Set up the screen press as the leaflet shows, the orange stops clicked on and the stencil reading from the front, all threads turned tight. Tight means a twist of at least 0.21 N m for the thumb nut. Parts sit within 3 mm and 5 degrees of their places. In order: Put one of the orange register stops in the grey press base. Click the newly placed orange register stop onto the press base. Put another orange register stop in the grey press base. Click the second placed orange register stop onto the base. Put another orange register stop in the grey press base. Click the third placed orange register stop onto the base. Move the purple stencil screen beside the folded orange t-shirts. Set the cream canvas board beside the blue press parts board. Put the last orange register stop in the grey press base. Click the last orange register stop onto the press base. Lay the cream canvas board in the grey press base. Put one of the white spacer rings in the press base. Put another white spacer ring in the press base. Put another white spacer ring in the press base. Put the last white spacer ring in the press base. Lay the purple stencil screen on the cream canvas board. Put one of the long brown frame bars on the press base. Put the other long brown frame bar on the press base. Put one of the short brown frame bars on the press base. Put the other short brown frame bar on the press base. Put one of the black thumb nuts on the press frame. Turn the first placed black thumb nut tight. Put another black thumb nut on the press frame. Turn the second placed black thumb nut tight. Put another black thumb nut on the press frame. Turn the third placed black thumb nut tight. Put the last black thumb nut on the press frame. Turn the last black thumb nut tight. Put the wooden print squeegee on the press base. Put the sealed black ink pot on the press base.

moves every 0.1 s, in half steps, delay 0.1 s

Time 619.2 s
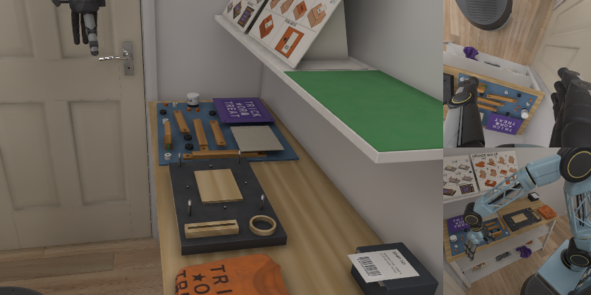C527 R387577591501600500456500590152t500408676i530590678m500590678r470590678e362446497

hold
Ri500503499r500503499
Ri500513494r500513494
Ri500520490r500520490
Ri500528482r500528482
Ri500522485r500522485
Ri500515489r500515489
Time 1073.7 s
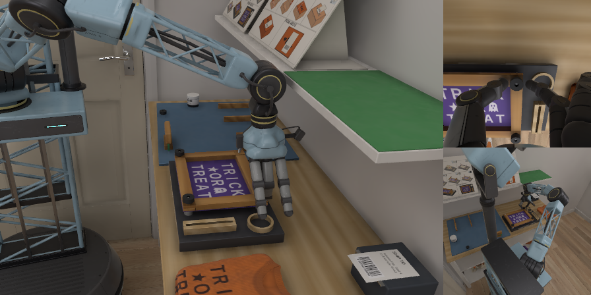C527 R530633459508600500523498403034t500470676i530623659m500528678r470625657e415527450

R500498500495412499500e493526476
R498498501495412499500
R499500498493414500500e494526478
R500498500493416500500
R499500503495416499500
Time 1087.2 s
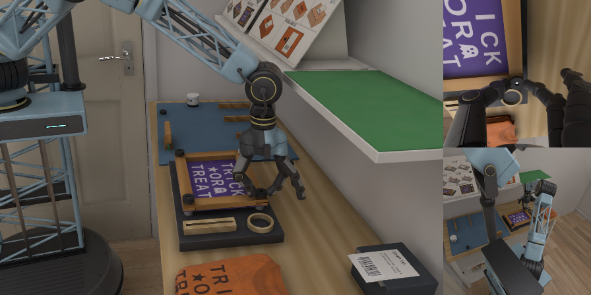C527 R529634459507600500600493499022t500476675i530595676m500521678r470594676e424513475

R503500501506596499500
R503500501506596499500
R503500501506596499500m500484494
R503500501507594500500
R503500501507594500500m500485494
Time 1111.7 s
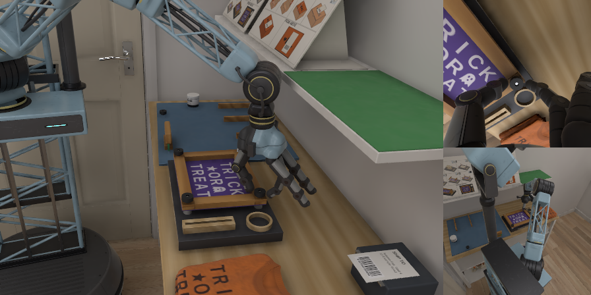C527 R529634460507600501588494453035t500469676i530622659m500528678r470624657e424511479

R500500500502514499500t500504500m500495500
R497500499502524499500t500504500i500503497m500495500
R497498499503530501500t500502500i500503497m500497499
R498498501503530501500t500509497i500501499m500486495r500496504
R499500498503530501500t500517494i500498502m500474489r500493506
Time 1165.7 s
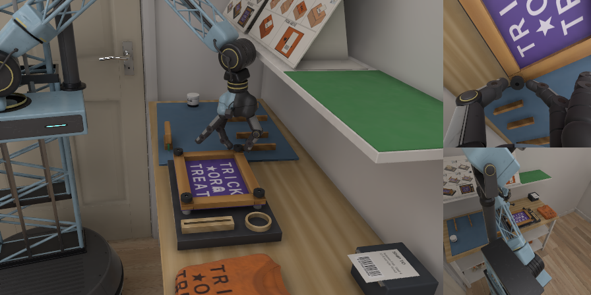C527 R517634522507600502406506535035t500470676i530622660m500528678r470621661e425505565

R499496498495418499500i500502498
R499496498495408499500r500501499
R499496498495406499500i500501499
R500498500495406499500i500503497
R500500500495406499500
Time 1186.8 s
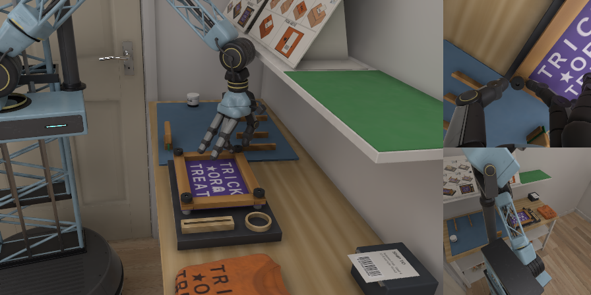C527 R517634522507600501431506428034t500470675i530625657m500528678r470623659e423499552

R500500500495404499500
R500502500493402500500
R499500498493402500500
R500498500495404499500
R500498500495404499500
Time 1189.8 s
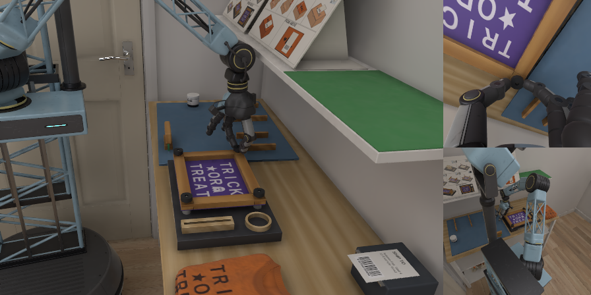C527 R517634522508600501443504582022t500476675i530617663m500522677r470615665e421500494

R498500501505574501500t500508497i500492505m500486495r500495503
R499500503505594501500i500492505m500486496r500496502
R499500503507596500500t500507498i500492505m500487496r500495503
R498498501507596500500i500492505m500488496r500493504e501486548
R500498500508598502500i500492505r500493504
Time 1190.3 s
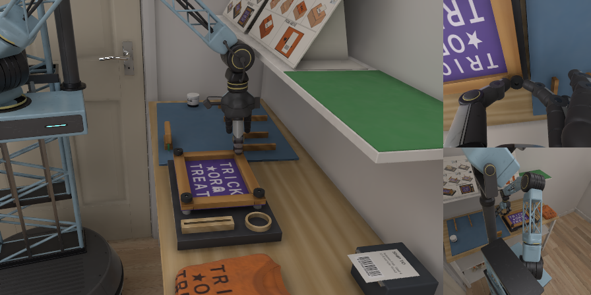C527 R517634522508600501512498599022t500475675i530605671m500521678r470607671e421497502

R501498502508600502500t500507498i500491504m500489496
R498498501508602502500t500507498i500494503m500490496r500496502
R499498503507602500500t500506498i500496502m500491497r500496502
R499498503505600501500i500498501
R499498503507600500500r500497501
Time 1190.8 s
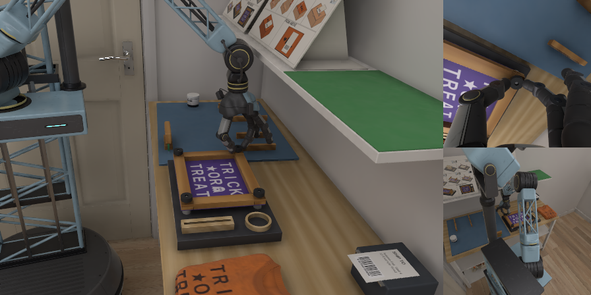C527 R517634521508600501588493548023t500475676i530596676m500521678r470599675e421495514

R501500502507600500500
R501498502508602502500r500498501
R501500502508602502500r500498501
R499500503507600500500e503500552
R499500503505600501500
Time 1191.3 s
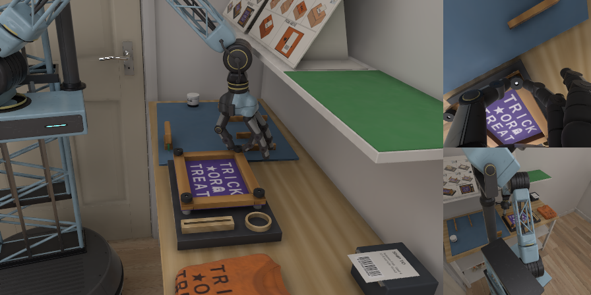C527 R517634521507600502590495456023t500475675i530594676m500521678r470596676e422494525

R500500504505600501500
R501502502507600500500
R501502502507598500500
R501500502505596501500
R501500502505596501500
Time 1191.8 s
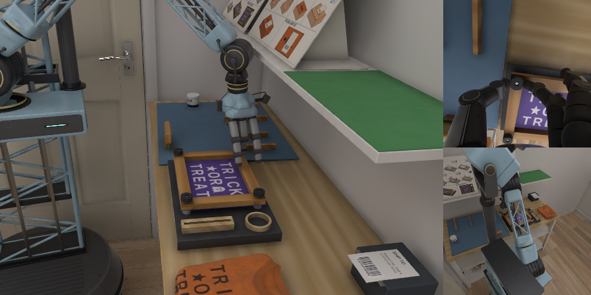C527 R517634521507600502519501402023t500475675i530594676m500521678r470595676e423495537

R499500503505596501500t500503499m500495498
R499500503507596500500t500499500m500499500
R501500502505580501500m500501500
R498500501503544501500
Rt500498500
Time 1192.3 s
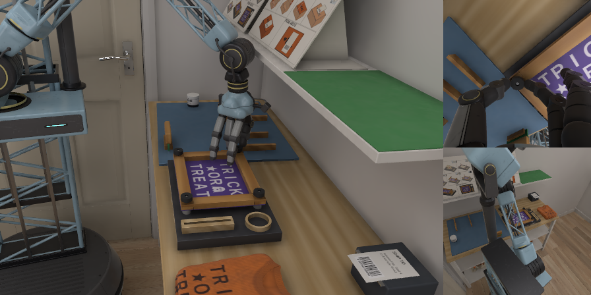C527 R517634522507600502442506419026t500474675i530594676m500524679r470595676e423497548

Rt500498500m500499499
Rt500495500m500502499
Rt500497500
Rm500502500
R500500500
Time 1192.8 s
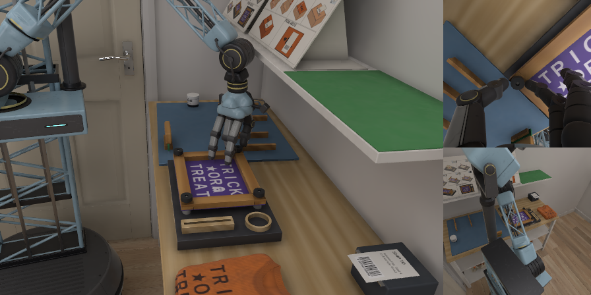C527 R517634522508600502440506420033t500471676i530594676m500527678r470595676e423497549

R501500502i500514493m500501500r500513493
Ri500520489m500501500r500519490
R498500501i500519489r500522487
Ri500513491
R499500498500498500500i500508494r500507494
R499498498497468499500i500508494r500505496
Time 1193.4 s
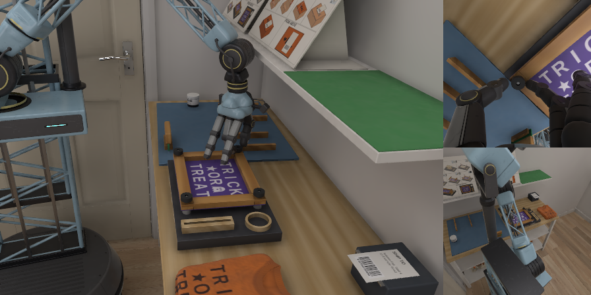C527 R517634522507600502441506420034t500470676i530615665m500528678r470617664e423498549

R500498500495428499500t500499500i500506495e496494474
R500498500493406500500i500505496r500503497
R500498500493402500500i500503497r500505496
R500498500495404499500r500505496
R500500500495404499500i500501499r500505496
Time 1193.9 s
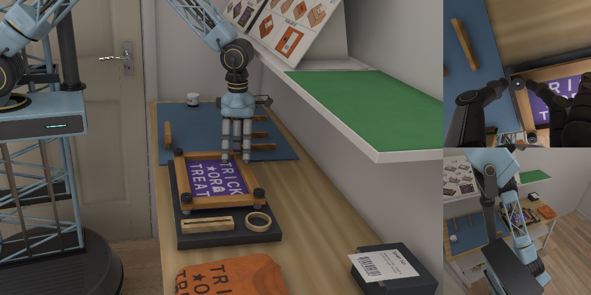C527 R517634522507600501499501400035t500470676i530624658m500528678r470618663e423496542

R500500500495402499500r500505496
R500498500493402500500
R499498498493404500500
R500498500495404499500r500502498e498496462
R500498500495402499500
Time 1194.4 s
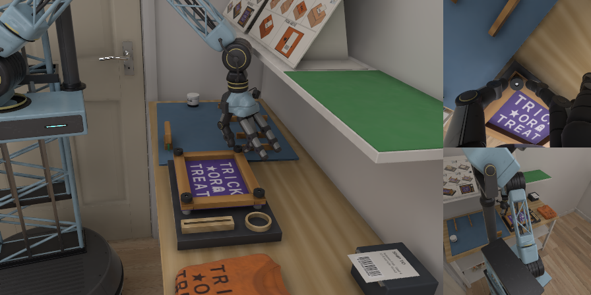C527 R517634522507600501579495439035t500470676i530625657m500528678r470623659e422494530

R498498501495402499500
R500498500493404500500
R499498498493404500500
R498500501495402499500
R497500499495402499500
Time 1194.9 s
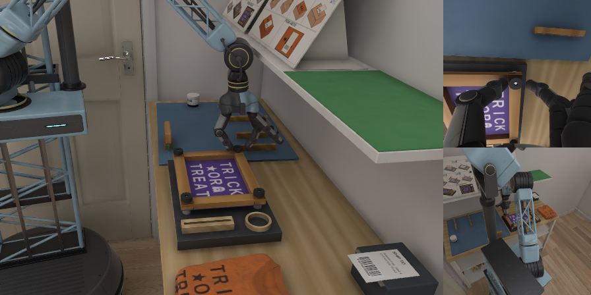C527 R517634522507600501596493526035t500470676i530625657m500528678r470623659e421494519

R499502498493404500500
R500502500493404500500t500502500m500498500r500502498e502508464
R500504500495404499500t500504500m500495500
R500504500495410499500
R499502498497444499500t500504500m500495500
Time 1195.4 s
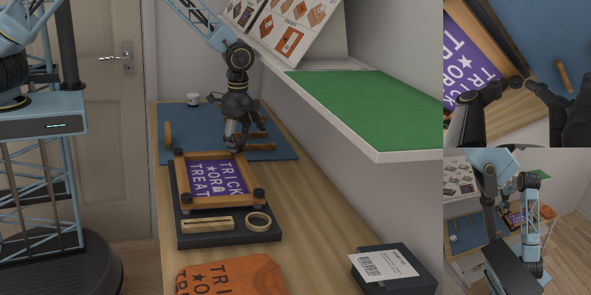C527 R517634522508600501538496592032t500471676i530625657m500526678r470622659e421496507

R500500500498480501500t500502500i500499501m500497499r500502498
R499500503500498500500t500506498i500495504m500490496r500499500
Rt500512496i500493506m500482493r500496503
Rt500516494i500493506m500479491r500494505
R500498500500506500500i500492506m500480492r500494504
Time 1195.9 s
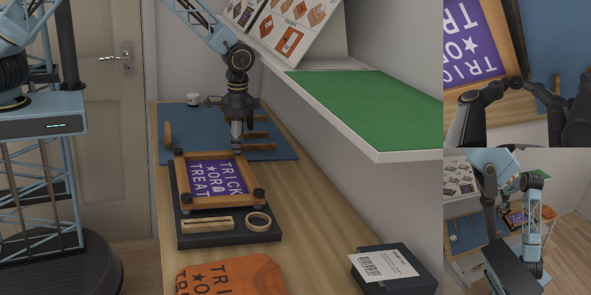C527 R517635522507600501513498599023t500473675i530621660m500520677r470618663e421497504

R500498500503536501500t500516495i500492506m500479492r500495503
R500496500505570501500i500492506r500496503
R500496500505586501500t500514496i500492505m500481493r500492505
R500496500505588501500t500515495i500492505m500479492r500492505
R498496501506588499500t500514495i500493504m500481492r500496502
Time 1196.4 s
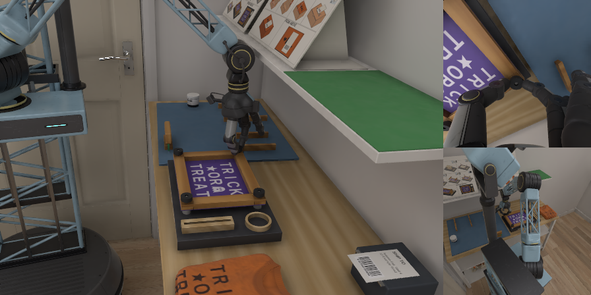C527 R517635522507600501554495584022t500474675i530610669m500520677r470609669e422496509

R498496501506588499500t500513496i500493504m500482493r500497502
R498496501505588501500t500512496i500494503m500484494r500497502
R501496502505586501500t500511496i500495502m500485494r500496502
R499496503505572501500t500510497i500496502m500486495r500499500
R499496503504556500500t500509497i500496502m500487495e500498531
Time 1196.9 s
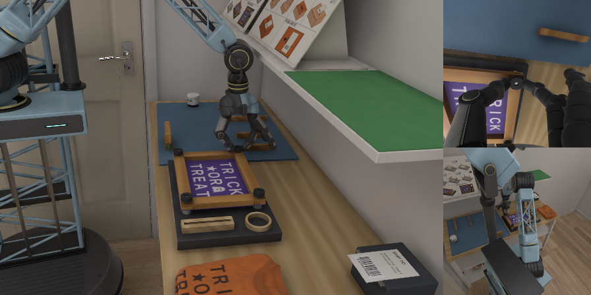C527 R517634521507600501598493518022t500475675i530599674m500520677r470602674e422494519

R501496502504548500500i500496502r500498501
R499496503503546501500i500497501m500488495r500496502
R500498500503546501500t500508497
R501498502502548499500t500508498
R499498503502548499500r500498501
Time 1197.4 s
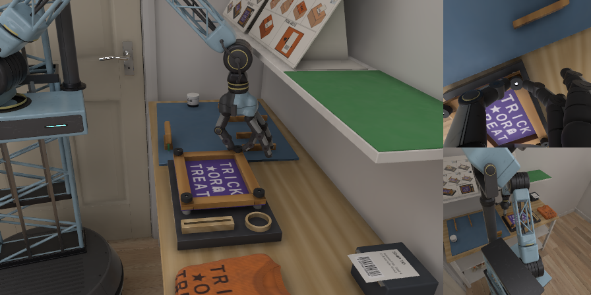C527 R517634521507600501595494470022t500475675i530594676m500520678r470598675e422494526

R498498501504548500500
R499500498504548500500
R498500497503548501500
R498500497503548501500
R495500496503548501500
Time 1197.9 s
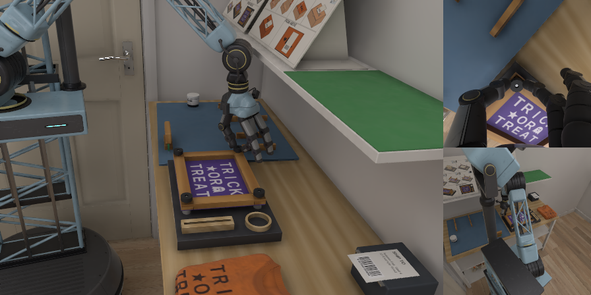C527 R518634523508600501572495431022t500476675i530594676m500521678r470597676e422495531

R492500495503548501500
R490502494504546502500t500505498m500489496
R490502494501536502500t500504499m500490497
R491502493501524502500m500491497
R493502497501518502500t500505498m500490496
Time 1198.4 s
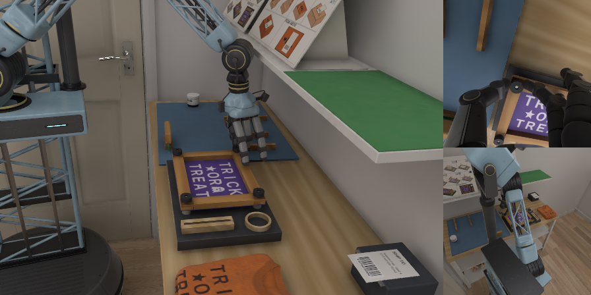C527 R518634522508600502539498408022t500475675i530594676m500521677r470597676e423495536

R496502498501516502500t500506498
R496502498500514500500
R496502498500516500500t500507498m500489496
R495500499501528502500t500508498m500487496
R495500499503538501500t500508497
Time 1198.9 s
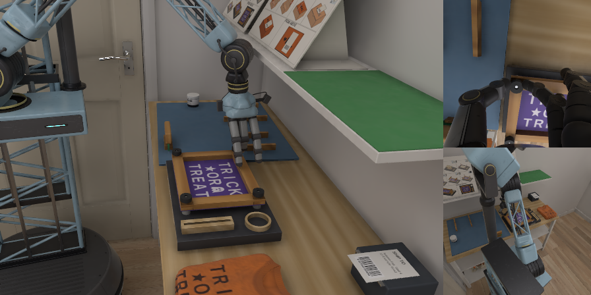C527 R517634522508600501524500403021t500475675i530594676m500520677r470597676e423495538

R496500500503526501500t500509498m500487496
R496500500501510502500t500506498m500490496
R496500500t500504499m500492497
Rt500502499m500495498
Ri500505498r500503498
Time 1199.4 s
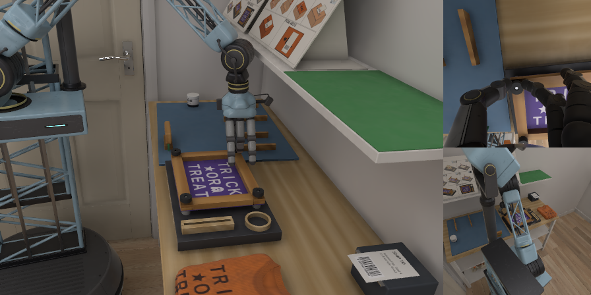C527 R517634522508600502505501400018t500478675i530594676m500519677r470597676e423496540

Rt500506498i500507497m500488496r500504497
R498500501500500500500t500511496i500505498m500481492r500503498
R497500499500510500500t500512496i500499500m500480492r500499500
R496500500500520500500t500512496m500480492r500497502
R496500500501524502500i500497501m500482492r500496502e501504521
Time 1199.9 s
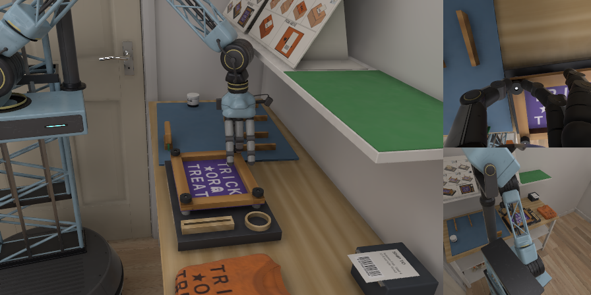C527 R517634522508600501500501400016t500478675i530598675m500518677r470599674e423496540

R497500499503526501500t500510496i500498501m500483493
R497500499503526501500t500509497i500498501m500484494r500498501
R496500500501526502500m500485495r500498501
R497500502500526500500t500507498m500487495
R497500502500524500500t500505499m500489496
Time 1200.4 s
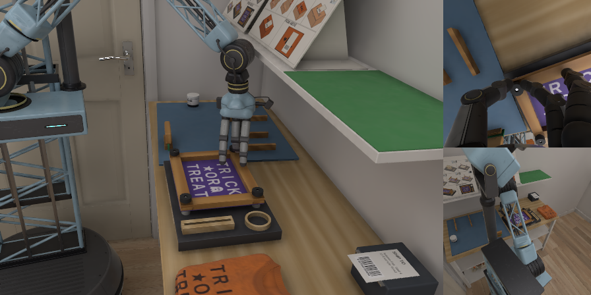C527 R517634521507600501476503403011t500481674i530596676m500516677r470595676e423497544

Rt500502500m500492497
R498500504501504502500t500499500i500499500m500495498
Rt500498501i500501500m500498499r500501499
R499500503500500500500t500497501i500504498m500499500r500504498
Ri500505498m500499500r500505498
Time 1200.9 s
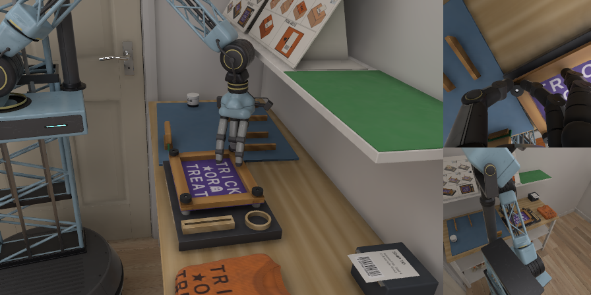C527 R517634521507600501468504405012t500481674i530596676m500516677r470595676e423497546

R499498503t500500499i500500499m500499500r500501500
Rt500501499i500497501m500499499r500497501
R501500502m500500499r500496502
Rt500499500
R500498500m500501500
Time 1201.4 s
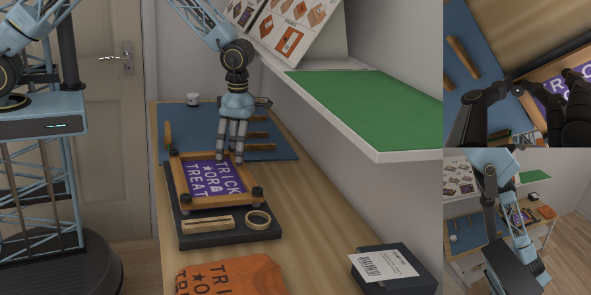C527 R517634522507600501468503405014t500480674i530596675m500518677r470595676e423497546

Rt500496500m500502500
Rt500492501i500509496m500508501r500510495
Rt500491501i500519490m500511501r500517491
Rt500492501i500520488m500508501r500518489
Rt500495501i500517488r500515490
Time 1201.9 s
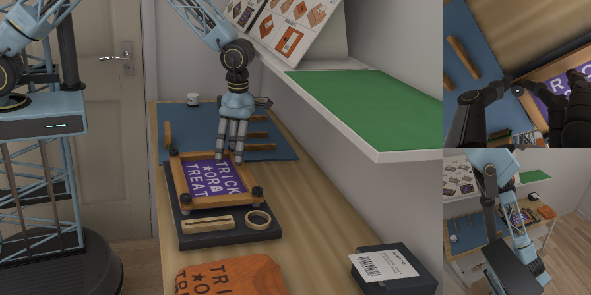C527 R517634522507600501468503405029t500473675i530607670m500526678r470607671e423497546

R496498500500494500500t500498501i500512490r500512491
R482498506497462499500i500509493r500511491
R471498510495426499500
R479498508493410497500i500503498
R492500502495408499500r500502498
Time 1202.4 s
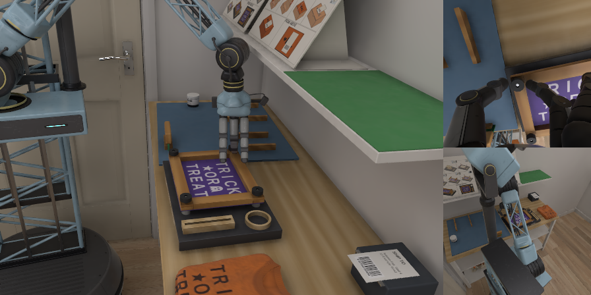C527 R513634523508600501504501400034t500470676i530624657m500528678r470623658e421494543

R499500498495408499500
R499498498493408500500
R498498501493408500500
R501498502496414500500e499498468
R499502498497446499500
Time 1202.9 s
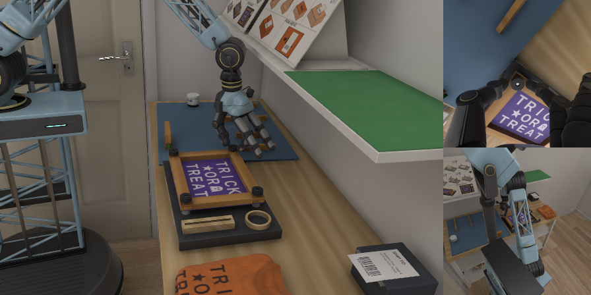C527 R513634523508600501579494439034t500470676i530625657m500528678r470624657e419492531

R499504498
hold
hold
hold
R500498500500500500500t500502500m500499500
R501500502500502500500t500505500m500496500
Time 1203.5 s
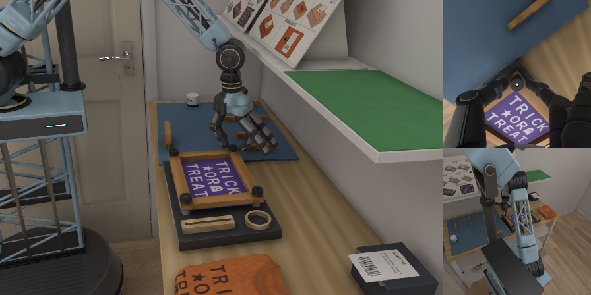C527 R513634523508600501587494452034t500470676i530625657m500528678r470624657e420492529

R501500497500512500500
R500500496503524501500t500505500m500496500
R500498496503530501500t500501500m500496500
R501500497503532501500t500499500m500496500
R502500499503532501500t500506498m500493498
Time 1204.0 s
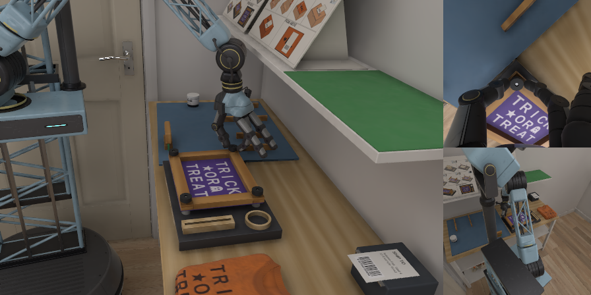C527 R513634523508600502579495439027t500473676i530625657m500524678r470624657e420492531

R499500498503532501500t500518494i500497503m500478491r500495505
R497500499502530499500t500528489i500493506m500465483r500493506
R500500500500530500500t500527488i500492507m500465482r500493506
R500498500501530502500t500526489i500492506m500465483r500492506
R500498500503530501500t500523491i500492506m500468485r500492506
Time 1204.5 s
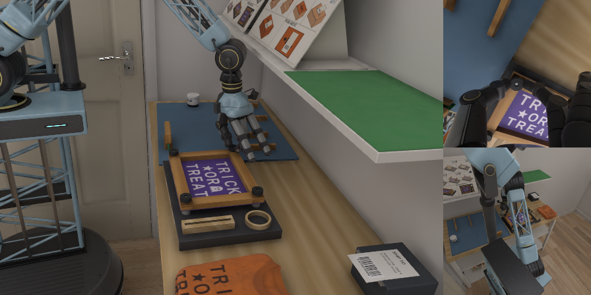C527 R513635523508600501558496419021t500476676i530619662m500521677r470618662e420493534

R499498498503532501500t500522491i500492506m500469485r500492506
R499500498503532501500i500492505m500470486r500492505
R502500499502524499500t500521492i500493505m500471487r500492505
R499500498500516500500i500496502r500493504
R499500498500496500500i500496502r500493504
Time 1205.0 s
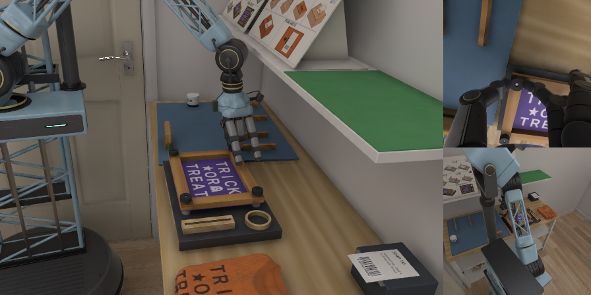C527 R513635523508600502536499407021t500476675i530607670m500521677r470607670e420493537

Ri500500499r500494503
hold
R500500500t500521492r500496502
Rr500496502
hold
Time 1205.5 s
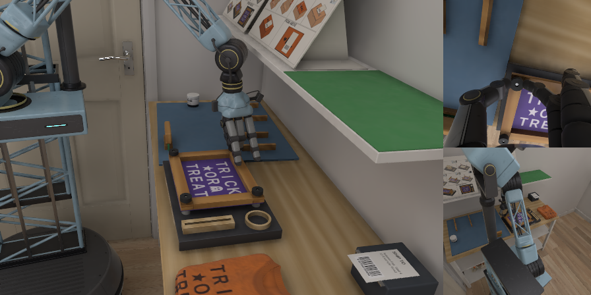C527 R513635523508600502538499407021t500476675i530601675m500521677r470599674e420493537

R500500500500504500500
R502500499500506500500t500520493m500472488r500498500
R502500499500508500500
R502500499500508500500
hold
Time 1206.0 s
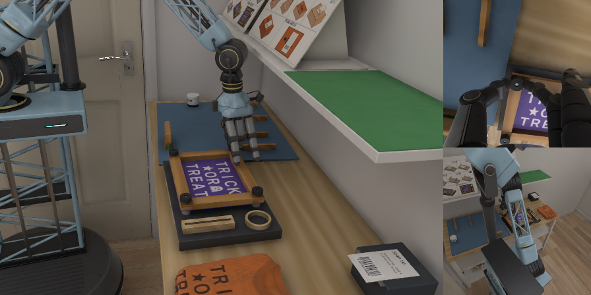C527 R513635523508600502535499406021t500476676i530601674m500521677r470595676e420493537

R502500499500504500500t500520492m500473488
Rt500519493
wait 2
R503500501t500512496i500504498m500484494
Rt500502499i500501500m500497499
R503498501t500499500m500501500
hold
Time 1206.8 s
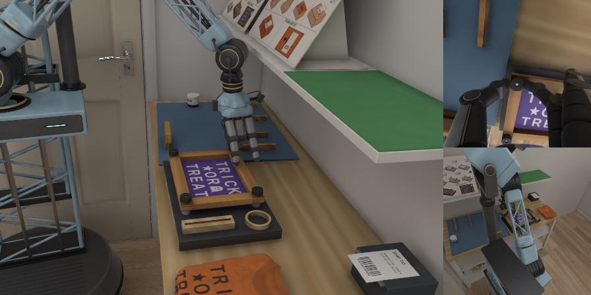C527 R513635523507600501534499406023t500476676i530603673m500522677r470595676e420493538

Rt500499500
R500498500m500501500
Rt500496500i500506497m500504500r500505498
Rt500495500i500513491m500506500r500516491
Rt500495500i500517488r500520489
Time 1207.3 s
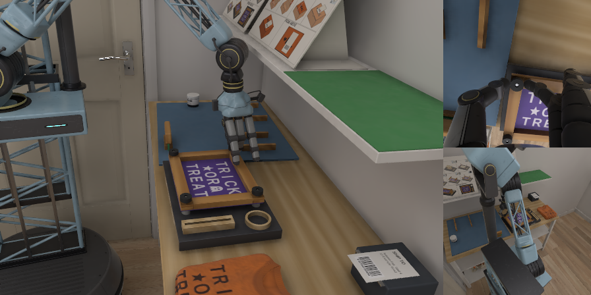C527 R514634523508600501533499406029t500472676i530602674m500525678r470597675e420493538

Rt500497500i500512492r500520488
R500498500t500499500i500513490r500515489
R502488499i500509492r500509492
R502478499i500507494r500505496
R500476500
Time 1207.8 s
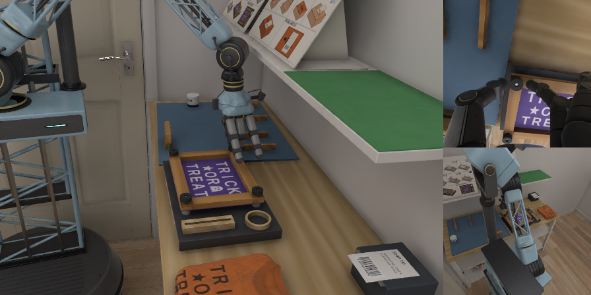C527 R514633523508600501533499406037t500468676i530621660m500529678r470619662e420493538

R498484501i500502498
R500492500r500505496
hold
Rr500502498
Rr500501499
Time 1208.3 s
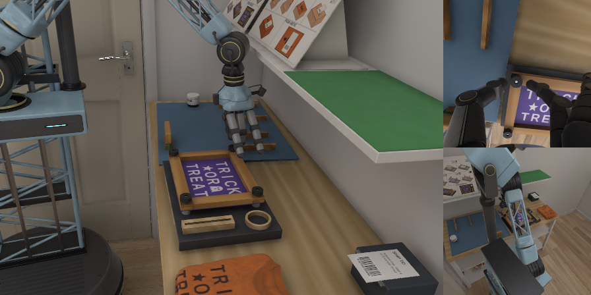C527 R514630523508600501533499406037t500468676i530624657m500529678r470624657e418492538

Rm500500501
Rt500491503i500496504m500509503r500496504
Rt500471506i500485511m500528505r500485511
Rt500452504i500473518m500542503r500476517
Rt500447497i500471517m500551497r500474516
Rt500462494i500479511m500537495r500479511
hold
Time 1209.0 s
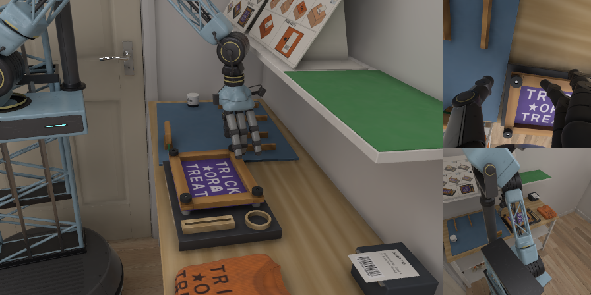C527 R514630523508600501533499406116t500429682i530602673m500569683r470604672e419492538

Rt500490497m500508498
hold
R498498501t500499499i500498500m500498500r500497500
R496490505500496500500t500505499i500494500m500494500r500494500
R488482512500490500500t500509499i500492500m500491500r500491500
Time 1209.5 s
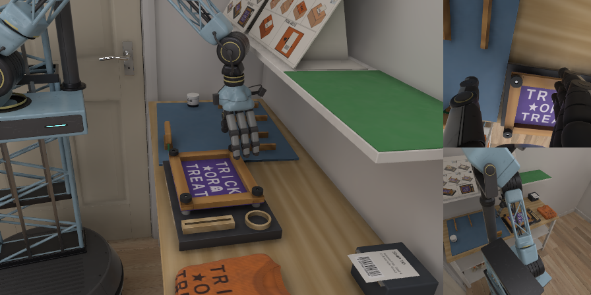C527 R514630523508600501533499406152t500407676i530590678m500590678r470591678e418491538

R466482525498476501500t500510499i500490500m500490500r500490500
R444488538497460502500t500510500i500490500m500490500r500490500
R423494555497446502500t500509500i500489500m500489500r500490500
R410496563496436505500t500507500i500489500m500489500r500489500
R403498567496430505500t500506500i500489500m500489500r500489500
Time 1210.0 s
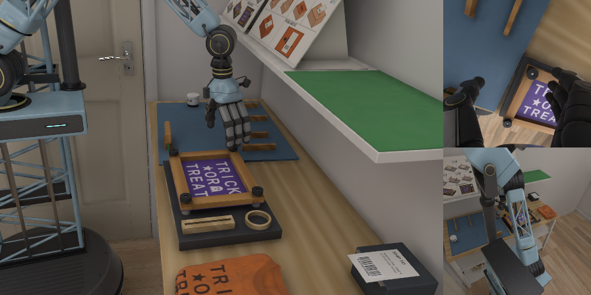C527 R503627531507600501558497419129t500421676i530575678m500574679r470575678e410485538

R403500567498430504500t500506500i500489500m500489500r500488500
R404500566498432504500t500507500i500489500m500489500r500489500
R404500566498432504500t500508500i500489500m500489500r500488500
R409500566499434505500t500509499i500488500m500489500r500488500
R415500560499438505500t500509499i500488500m500489500r500488500
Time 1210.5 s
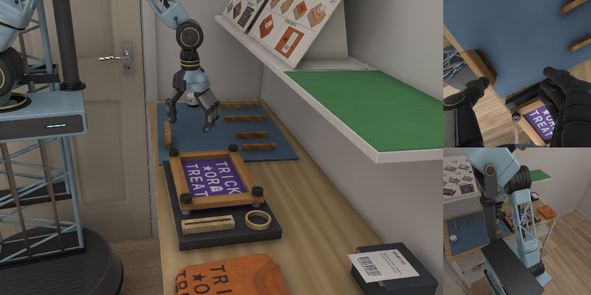C527 R476627549504600500596497471104t500431677i530559678m500558678r470559678e395475538

R429502549499448505500t500510500i500488500m500489500r500488500e468486509
R444504538500460504500t500510500i500489500m500488500r500488500
R462508527502474503500t500511500i500489500m500488500r500488500
R479510515501486502500t500511500i500488500m500488500r500488500
R491510508501494502500t500510500i500488500m500488500r500488500
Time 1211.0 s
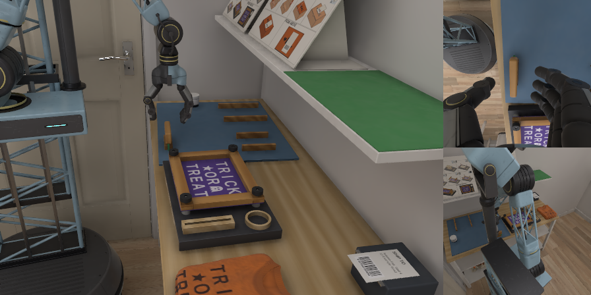C527 R459628561501600500599499515074t500444676i530542678m500541679r470541678e387472539

R497508502t500511500i500488500m500494500r500490500
R499504498500500500500t500511500i500495500m500494500r500495500
Rt500512500i500496500m500495500r500496500
Rt500512500r500498500
Rt500512500
